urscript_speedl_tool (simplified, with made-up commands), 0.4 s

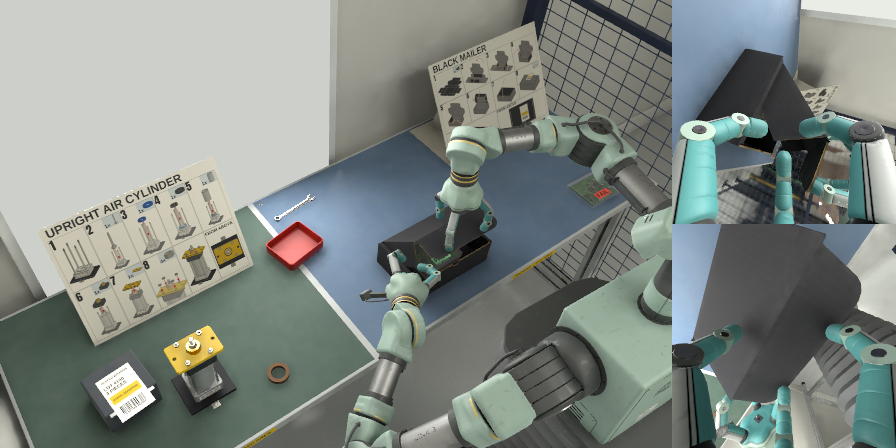R 300 1133 1001, 5 100 -8, 57 -10 -82, 104, tips 0 -60 146, 52 30 146, -52 30 147. L 189 1193 938, 15 31 94, -61 -72 33, 38, tips 0 27 133, 24 -14 133, -23 -14 132. Base. Camera 1318, 1 75 67, 100 -2 0

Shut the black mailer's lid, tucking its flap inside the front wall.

right: speedl(in_tool([-0.001, 0.001, 0.000, 0.00, 0.00, 0.00]), a=5)
right: rq_move(69)
right: set_thumb([0.000, 0.000, 0.000])
right: set_index([0.000, 0.000, 0.000])
right: set_middle([0.000, 0.000, 0.000])
left: speedl(in_tool([0.081, 0.134, -0.004, 0.56, 0.46, -0.06]), a=5)
left: rq_move(187)
left: set_thumb([0.000, 0.000, 0.000])
left: set_index([0.000, 0.000, 0.000])
left: set_middle([-0.001, -0.002, 0.003])
set_base([0.000, 0.000, 0.000])
